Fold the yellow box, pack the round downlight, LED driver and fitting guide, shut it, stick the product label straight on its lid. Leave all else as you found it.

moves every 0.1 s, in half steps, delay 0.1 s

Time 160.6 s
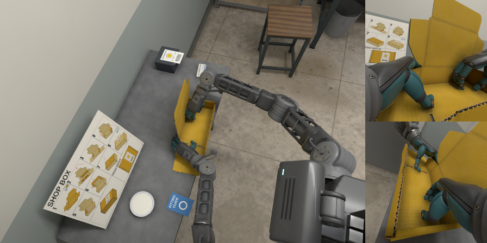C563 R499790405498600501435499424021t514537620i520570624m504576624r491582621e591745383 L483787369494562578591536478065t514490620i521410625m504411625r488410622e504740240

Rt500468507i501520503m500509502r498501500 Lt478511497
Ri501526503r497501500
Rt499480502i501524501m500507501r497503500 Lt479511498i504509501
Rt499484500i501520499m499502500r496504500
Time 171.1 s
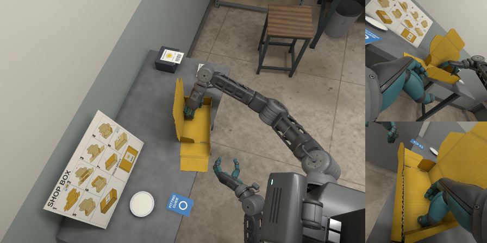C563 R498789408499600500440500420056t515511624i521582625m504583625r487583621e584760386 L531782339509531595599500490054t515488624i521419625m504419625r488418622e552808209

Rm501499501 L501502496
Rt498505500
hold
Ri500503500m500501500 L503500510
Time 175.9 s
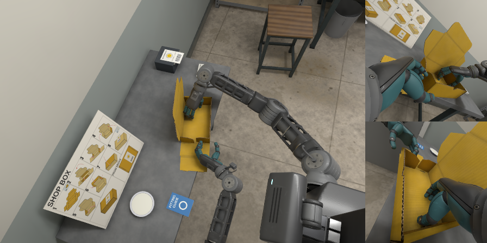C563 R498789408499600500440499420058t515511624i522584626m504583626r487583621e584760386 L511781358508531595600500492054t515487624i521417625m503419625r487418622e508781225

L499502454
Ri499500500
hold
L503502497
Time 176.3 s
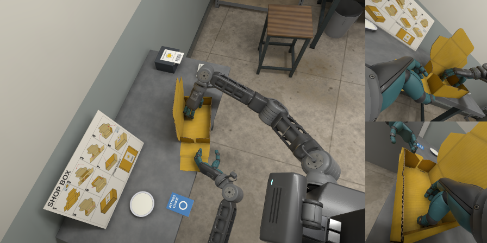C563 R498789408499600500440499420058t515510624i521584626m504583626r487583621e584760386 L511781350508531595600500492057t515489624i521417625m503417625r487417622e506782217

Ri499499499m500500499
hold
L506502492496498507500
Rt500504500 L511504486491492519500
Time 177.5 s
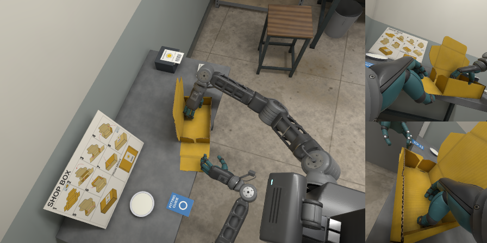C563 R498789408499600500440500420058t515510624i521583626m504583625r487583621e584760386 L515783344473544586590543507057t515489624i521417625m503417625r487417622e509783223

L517510480486484536500
Ri500497500 L515510481485484534500e522512516
Rt500505500 L515512481485484534500e537530505
L515516481485484534500e548540498
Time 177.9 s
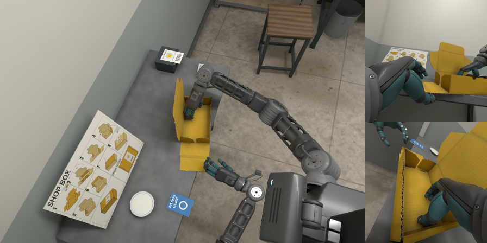C563 R498789408499600501440500420057t515510625i521583625m504582625r487583621e584760386 L517785340453543577575565510057t515489624i521417625m503417625r487417622e512785226

L513518481486484536500e549540496
L511522482486484536500e548538494
Rt500505499 L512524484486484536500e550536491
L510528484485484534500e552534491
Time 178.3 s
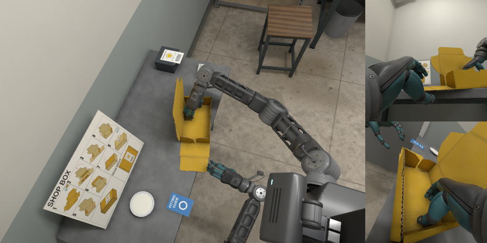C563 R498789408499600501440500420057t515510625i521583625m504583625r487583621e584760386 L519788337435536567556582510057t515489624i521417625m503417625r487417622e522792225

L506534486485484534500e552532491
Rm499502500 L502542487486484536500e550528491
L498550488486484536500e550526493
Rt500506500 L497558490486484536500e546520501
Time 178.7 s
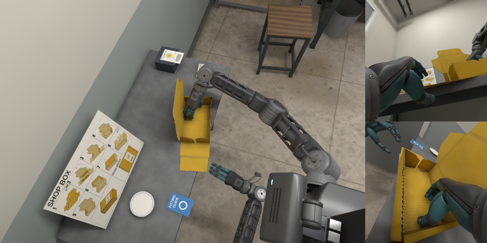C563 R498790408499600500440499420058t515510624i521583625m504583625r487583621e584760386 L519794335420524555533594506057t515489624i521417625m503417625r487417622e532799224

Ri501497500 L495562491485484534500
L493564492485484534500
Ri501496500 L493552492487488527500e520498517
L498528494494494514500e515500508
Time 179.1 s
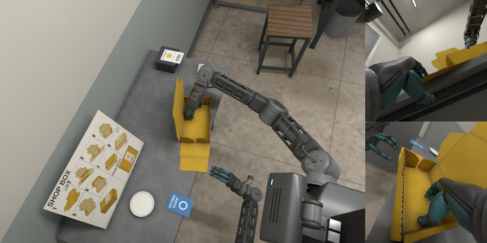C563 R498790408499600500440499420058t515510624i521583625m503583625r487583621e584760386 L517806333411509544509600499057t515489624i521417625m503417625r487417622e539801226

Rt499506500
Rt499507501m501500501
hold
L498502494
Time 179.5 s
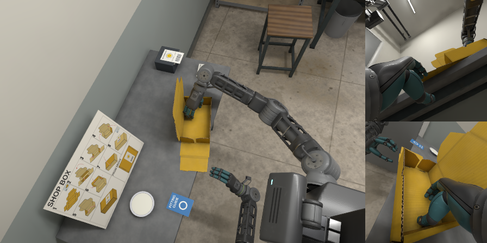C563 R498789408499600500440500420058t516510624i521583625m504583625r487583621e584760386 L517807333410506543506600498057t515489624i521417625m503417625r487417622e541801227

Rt498507500 L482502495
L465500496
L453498496
L455494495
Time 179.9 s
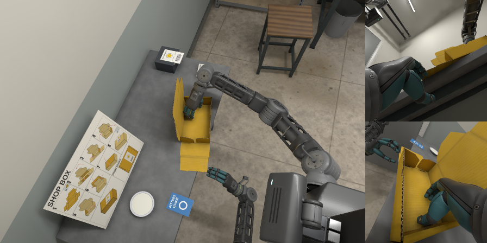C563 R498789408499600501439500420057t516511625i522582625m504583625r487583621e584760386 L512807334410506543506600498057t515489624i521417625m503417625r487417622e540801227

L470472497504504501500
Ri499497500m500499500 L490444501513510502500e469490495
L500428508520514504500m501500500e470486505
L501430516522514504500e475482514
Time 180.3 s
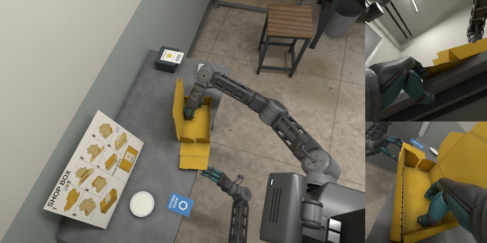C563 R498789408499600501439500420057t515511625i521582625m504583625r487583621e584760386 L507799334412503547505600503057t515489624i521417625m503417625r487417622e535799225

Rm501499500 L499434525522516504500
L498436536525516505500i500498500
L496444543523516506500
Ri500498500 L495452545520514504500i500497500
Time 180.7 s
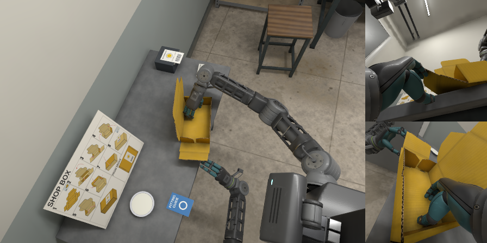C563 R498789408499600501440500420057t515510625i521582625m504583625r487583621e584760386 L506786341417492555503598519056t515489624i521419625m504417625r487417622e531796230

L497472530513510502500e489470539
L499490511e480472525
Rt498507499 L500500500t500501500i501497500m500499500r500499500e477478513
L494490516502504501500e496484520
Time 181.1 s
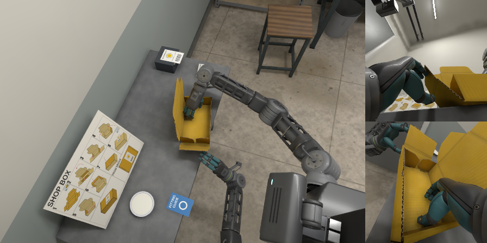C563 R498789408499600501440500420057t515511625i521582625m505583625r487583621e584760386 L506780347421486559503596527057t515489624i521417625m504417625r487417622e529790238

Ri500498501 L489478539505512503500e509484531
Rt499508500m500500501 L486476544493518504500e491484513
Ri501498501 L484484530476520503500e461488481
Rm499500500 L484490515466520504500e441492457
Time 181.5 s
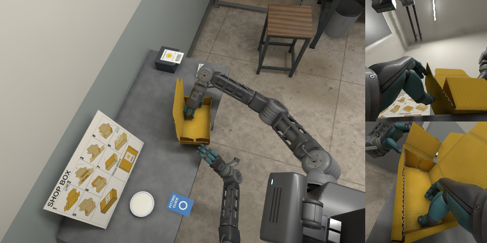C563 R498789409499600500440499420056t515512624i521583626m505583626r487583621e584760386 L504776355426485566503597525060t515490624i521414625m504416625r487416622e528787242

Rt499506500m499499500 L486492508464520505500e440490453
L491492511464520505500i500501500
L491494511464520505500
Ri500498500 L489494512463520503500
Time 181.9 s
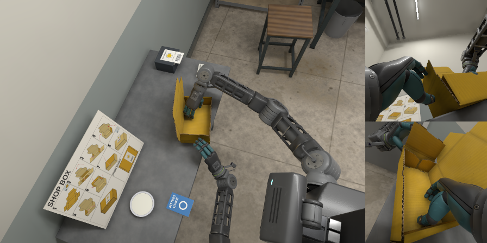C563 R498789408499600500440499420056t515511624i521582626m504583626r487583621e584760386 L501775358436501577502600500060t515490624i521414625m504416625r487416622e517784233

L488496510463520501500i500502501
L491496511462520499500i500502501e456472472
Rm500501500 L491498511462518499500i500501500e460468479
Ri501498500 L493498512461518497500i500502500e464466484
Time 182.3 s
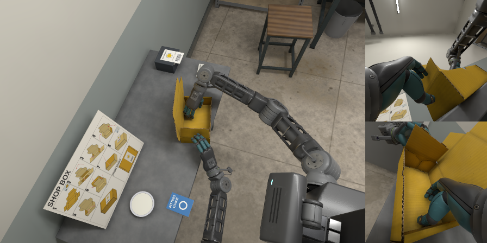C563 R498789408499600500440499420056t515511624i521582626m504582625r487583621e584760386 L499775362447521582499597475059t515490624i521416626m504416625r487416622e508780227

Ri501499499m501501500 L493500512461518497500t500499500m500501500r500501500e465462490
L493500512463516495500t500495500e461448497
L493500512463516495500t501489500i500505500m500503500
Rt499506500 L496502514460516493500t501481498i500510499m500505500r500501500
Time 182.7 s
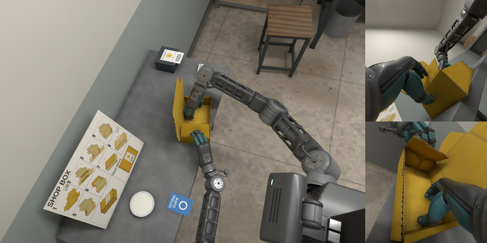C563 R498790408499600501439500420057t515511624i522583625m504583625r487583621e584760386 L498775365457543580497587452056t515488624i521416626m504417625r487417622e501772224

L495504512460516493500t501481497i500512499m500507499r500502500
L497506509467512493500t500507500i500501500m499500500
L502506506475510493500t500513501e476400524
Ri499499501 L506508506479508492500t500516501i500496500e483368534
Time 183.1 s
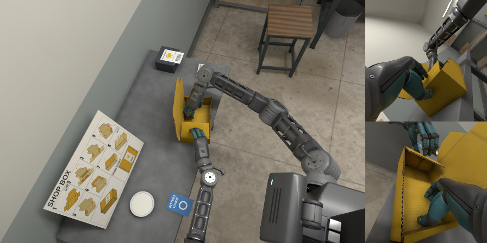C563 R498790408499600501439500420057t515511624i522582625m504583625r487583621e584760386 L497776367466562571494574433042t515478624i521422625m504422625r487418622e493755227

Re499508498 L506508505481508491500t500506501m500500501r500501500e499324551
Rt499506500 L501508502477508492500t500499500i501500500e528304565
L496508501472508492500i501501500e551328566
L494510502468508491500i501501500m500501500r500506500e559374555
